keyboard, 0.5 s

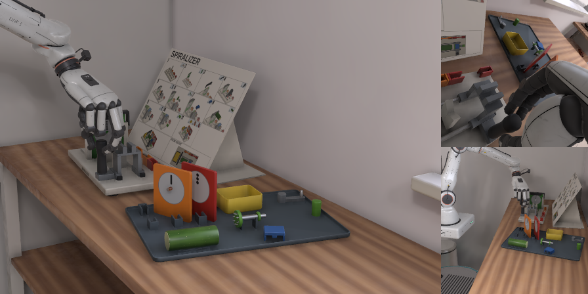R -294 515 1724, -1 100 -1, 86 0 -51, 33, tips 21 39 176, 34 94 178, 9 94 177, -14 57 94, -31 55 84. Base. Camera 1450, 1 29 96, 100 -2 0

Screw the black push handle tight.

> s1 q46 x1
